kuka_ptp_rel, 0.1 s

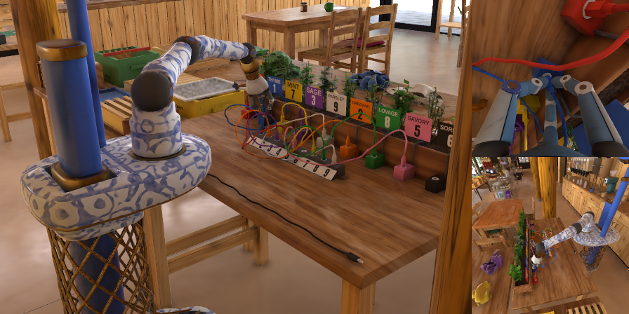R joints -49 79 -57 46 55 58 12, 685 327 883, 32 1 -95, 95 1 32, 6, tips 0 -12 144, 9 5 145, -9 6 145. Torso joints 578. Base. Camera -529 -1269 1505, 52 77 -38, 82 -57 -4

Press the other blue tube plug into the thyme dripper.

PTP_REL {A1 -0.05, A2 0.12, A3 0.13, A4 0.18, A5 0.03, A6 -0.28, A7 -0.06}
GRIP(38.0)
